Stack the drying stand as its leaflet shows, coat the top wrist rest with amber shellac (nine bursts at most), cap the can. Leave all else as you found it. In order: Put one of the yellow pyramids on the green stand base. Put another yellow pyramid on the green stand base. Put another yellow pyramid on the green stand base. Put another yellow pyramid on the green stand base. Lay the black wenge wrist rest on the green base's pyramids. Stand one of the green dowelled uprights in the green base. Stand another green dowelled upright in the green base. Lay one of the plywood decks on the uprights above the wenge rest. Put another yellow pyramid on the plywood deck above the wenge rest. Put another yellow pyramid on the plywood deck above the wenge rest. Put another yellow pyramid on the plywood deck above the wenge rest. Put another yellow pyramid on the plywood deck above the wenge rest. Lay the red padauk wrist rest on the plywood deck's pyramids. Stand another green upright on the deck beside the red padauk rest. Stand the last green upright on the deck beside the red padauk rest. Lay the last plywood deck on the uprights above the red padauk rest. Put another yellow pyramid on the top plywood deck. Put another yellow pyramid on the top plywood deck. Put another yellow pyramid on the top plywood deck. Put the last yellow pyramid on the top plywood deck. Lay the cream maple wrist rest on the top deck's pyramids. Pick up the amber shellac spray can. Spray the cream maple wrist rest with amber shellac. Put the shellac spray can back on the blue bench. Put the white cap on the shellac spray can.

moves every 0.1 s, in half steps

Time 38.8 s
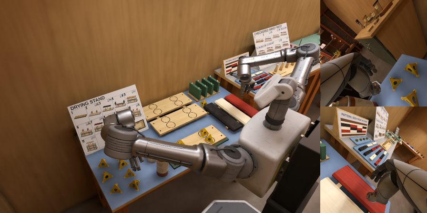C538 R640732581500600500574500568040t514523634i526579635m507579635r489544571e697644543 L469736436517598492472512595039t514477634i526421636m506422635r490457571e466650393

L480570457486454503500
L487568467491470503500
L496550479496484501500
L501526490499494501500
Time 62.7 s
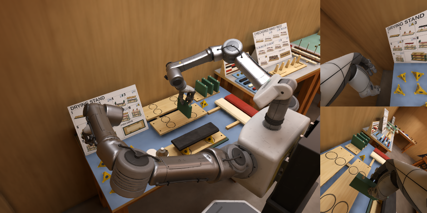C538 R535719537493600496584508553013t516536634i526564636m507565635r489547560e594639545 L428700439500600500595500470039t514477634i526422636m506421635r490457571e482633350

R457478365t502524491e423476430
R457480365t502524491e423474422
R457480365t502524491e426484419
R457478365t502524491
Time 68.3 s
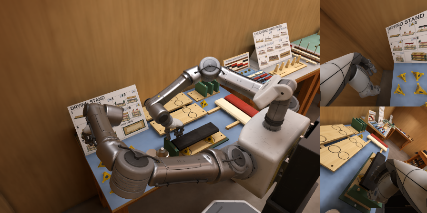C538 R517730483495600497584506553031t515527634i526574636m506574636r489543571e561647512 L428699439500600500595500470039t514477634i526422636m506421635r490457571e482633350

R552484621
R556492630
R554496632501500496500
R554498632e567488568
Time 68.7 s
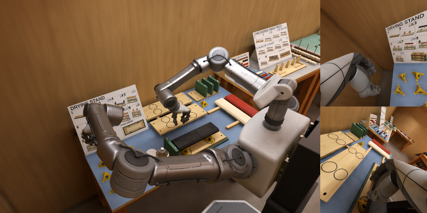C538 R528729510496600496584506553031t515527634i526574636m506574636r489543571e575643530 L428699439500600500595500470039t514477634i526422636m506421635r490457571e482633350

R554500632
R556500630
R556500633503502497500
R557500635
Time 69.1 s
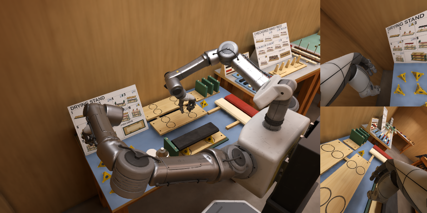C538 R539729537497600497585504553031t515527634i526574636m506574636r489543571e590641543 L428699439500600500595500470039t514477634i526422636m506421635r490457571e482633350

R556500633
R554498632e562500537
R556498630504500499500e558500530
R556500630e552506527
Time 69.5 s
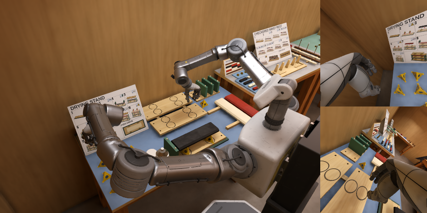C538 R550729564498600498585503553031t515527634i526574636m506574636r489543571e605641551 L428699439500600500595500470039t514477634i526422636m506421635r490457571e482633350

R556502633e548514526
R554500635501500499500
R554498635
R556498633504500499500
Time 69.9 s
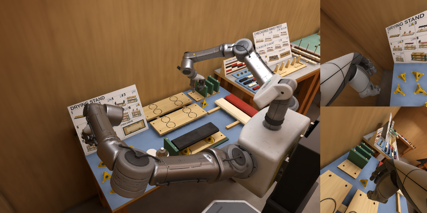C538 R561729592499600497585503553031t515527634i526574636m506574636r489543571e615644556 L428699439500600500595500470039t514477634i526422636m506421635r490457571e482633350

R554500632
R554504632
R553508628504500499500
R550514622
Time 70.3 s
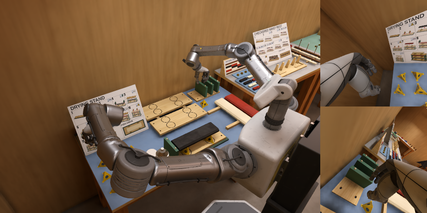C538 R572731618500600498585501553031t515527634i526574636m506574636r489543571e619650559 L428699439500600500595500470039t514477634i526422636m506421635r490457571e482633350

R538520595
R525524562
R513520530
R504508510
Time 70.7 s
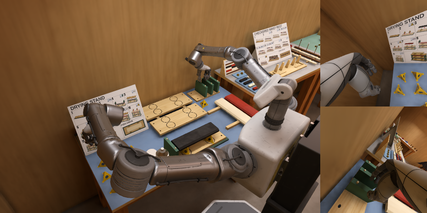C538 R577735630500600499585500553031t515527634i526574636m506574636r489543571e617658561 L428699439500600500595500470039t514477634i526422636m506421635r490457571e482633350

hold
hold
R501500499
hold
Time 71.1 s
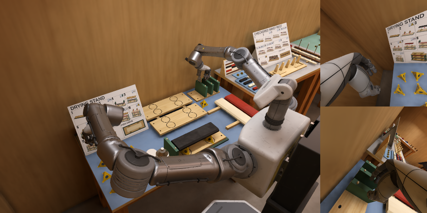C538 R577735630500600500585500553031t515527634i526574636m506574636r489543571e617658561 L428699439500600500595500470039t514477634i526422636m506421635r490457571e482633350

hold
hold
hold
R500520497500498500500
R500540497
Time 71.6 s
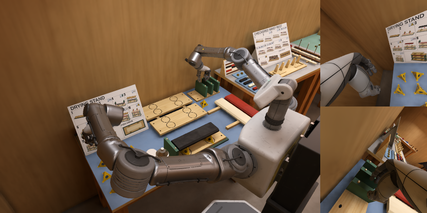C538 R577738630500600500585500553031t515527634i526574636m506574636r489543571e617659561 L428699439500600500595500470039t514477634i526422636m506421635r490457571e482633350

R500552497
R501546499
R503528497
hold
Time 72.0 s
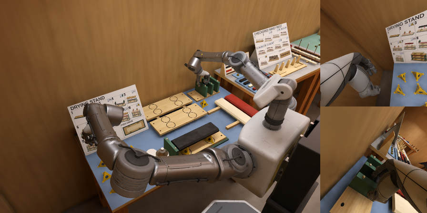C538 R577746630500600500585500553031t515527634i526574636m506574636r489543571e616665561 L428699439500600500595500470039t514477634i526422636m506421635r490457571e482633350

hold
hold
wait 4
Rt500503500i500496500m500496500
Rt501506501i500492500m500493500
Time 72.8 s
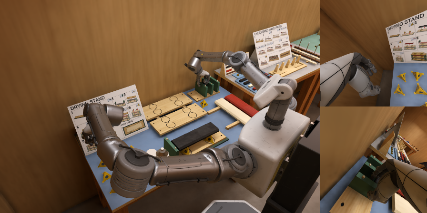C538 R577746630500600500585500553029t515528634i526573636m506573636r489543571e616664561 L428699439500600500595500470039t514477634i526422636m506421635r490457571e482633350

Rt501509501i500490500m500490500
Rt502510500i500494500m500494500
Rt501505500i500494500m500494500
Rt501506497i499496498m500497498
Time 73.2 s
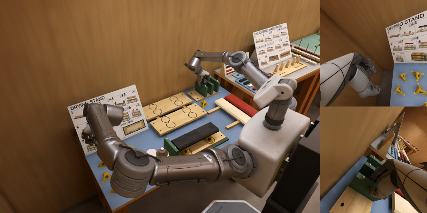C538 R577746630500600500585500553015t516534635i526565636m506566636r489543571e616664561 L428699439500600500595500470039t514477634i526422636m506421635r490457571e482633350

Rt501516495i498491497m500492496r500500497
Rt503525490i497489495m500490494
Rt503526490i498488495m499489494r500500497
R503496497t503526490i498487495m499488494r500500497
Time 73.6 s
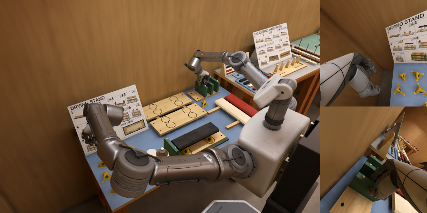C538 R577746630500600500585500553012t516536634i525564635m507564635r489543568e616664561 L428699439500600500595500470039t514477634i526422636m506421635r490457571e482633350

Rt502525490i498486495r500500497
Rt502525490r500500497
R503490500t502525490r500501497
R501480499t502525490r500501497
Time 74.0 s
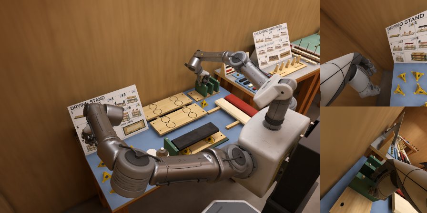C538 R577745630500600500585500553012t516536634i526564635m507564635r489544564e616664561 L428699439500600500595500470039t514477634i526422636m506421635r490457571e482633350

R503464494t502525490r500501497
R504446487t502525490r500501498
R506434466t502525491r500501498
R509434429t502525491r500501499e535428493
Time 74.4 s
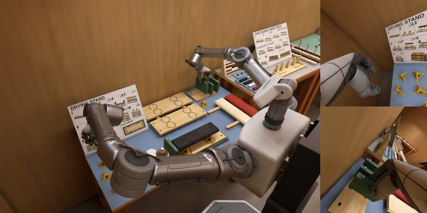C538 R577736627500600500585500553012t516536634i526564635m507564635r489545561e620656561 L428699439500600500595500470039t514477634i526422636m506421635r490457571e482633350

R512444398t502525491r500501499
R515462378t502526490
R516482369499500499500t502526490
R516496366t502526490
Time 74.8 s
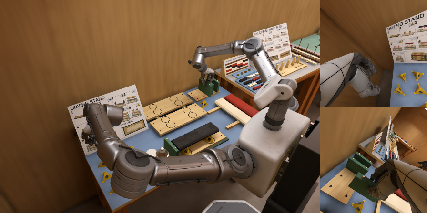C538 R579728604500600501584500554012t516536634i526564635m507564635r489546560e631642559 L429699439500600500595500470039t514477634i526422636m506421635r490457571e482633350

R515502364t502526491
R515504364497500497500t502526491m499488495e503476492
R515504364t502526490
R515504364t502526490
